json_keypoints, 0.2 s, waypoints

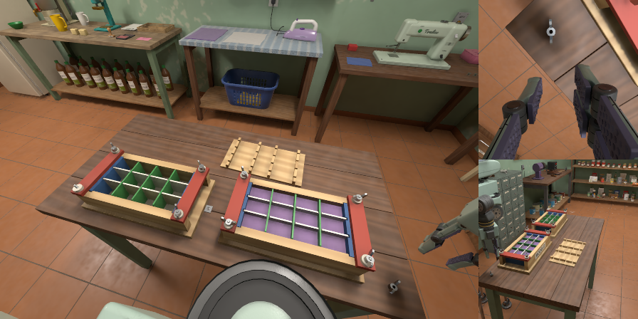R 448 -328 161, 0 1 -100, 62 79 0, 32. Base. Camera 233 21 548, 65 18 -74, 27 -96 0
{"arm": {"points": [448.6, -328.3, 281.1, 432.4, -347.9, 161.1, 464.3, -307.4, 161.2]}, "base": [0.0, 0.0, 0.000]}

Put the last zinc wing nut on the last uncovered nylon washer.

{"arm": {"points": [448.7, -332.4, 278.1, 433.1, -353.2, 158.2, 464.3, -312.2, 158.1]}, "base": [0.1, 0.0, 0.000]}
